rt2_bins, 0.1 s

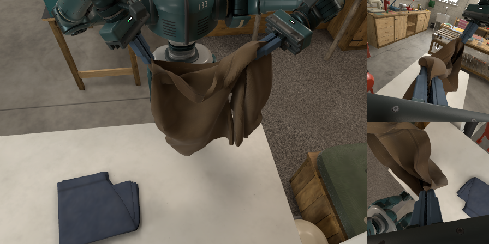R 509 -143 636, 14 40 -90, 83 -54 -11, 2. L 529 119 642, 40 -88 -27, -91 -41 0, 4. Base. Camera 1025 -118 1086, -57 7 -82, 12 99 0

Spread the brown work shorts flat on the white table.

0 128 128 128 128 128 128 255 128 128 128 128 128 128 241 128 128 128
